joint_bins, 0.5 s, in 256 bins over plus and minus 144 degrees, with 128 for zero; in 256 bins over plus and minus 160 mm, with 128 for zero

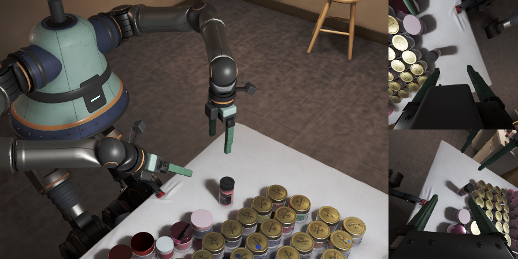R joints 100 44 -107 99 -61 37 -65, 504 -52 148, 21 69 -69, 92 10 38, 77. L joints 107 15 -104 63 108 -90 -66, 539 99 171, 0 1 -100, -92 38 1, 69. Torso joints 233. Camera 1025 -619 951, -48 59 -65, 78 63 0

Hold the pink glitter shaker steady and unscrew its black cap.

135 120 107 131 119 98 158 236 124 121 130 117 126 127 97 217 128
